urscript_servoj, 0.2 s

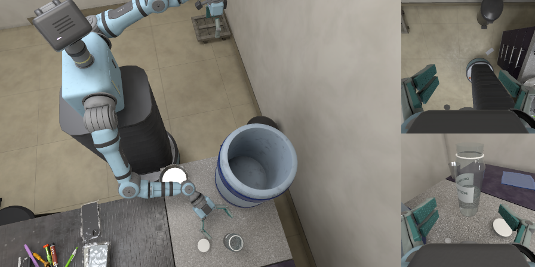R joints -3 41 78 -28 -50 86, 391 -640 880, 47 -79 -38, -86 -51 0, 120. L joints 105 0 2 0 -107 0, 552 212 1173, 0 0 -100, 0 -100 0, 120. Torso joints 391. Camera 304 -638 2002, 8 37 -92, 98 -22 0
servoj([-0.0456, 0.7201, 1.3584, -0.4897, -0.8702, 1.5079]) # right
rq_move(0) # right
servoj([1.8293, -0.0001, 0.0370, -0.0002, -1.8696, -0.0002]) # left
rq_move(0) # left
set_torso([0.391])

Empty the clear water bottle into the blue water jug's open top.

servoj([-0.0107, 0.7173, 1.3016, -0.4931, -0.8324, 1.5000]) # right
servoj([1.8149, -0.0008, 0.0670, -0.0004, -1.8859, 0.0004]) # left
